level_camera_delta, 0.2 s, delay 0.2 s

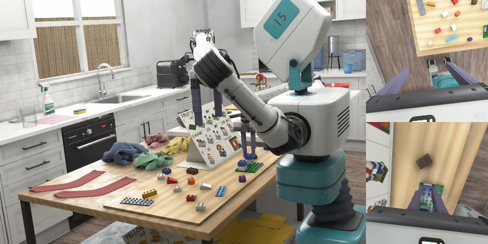R 269 598 1995, 0 100 0, 88 0 -48, 30. L 65 286 1426, 0 100 0, 53 0 85, 128. Base. Camera 657, -2 20 98, 100 8 0

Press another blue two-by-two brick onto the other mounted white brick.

R503504498500500500489 L500500500 B500500500
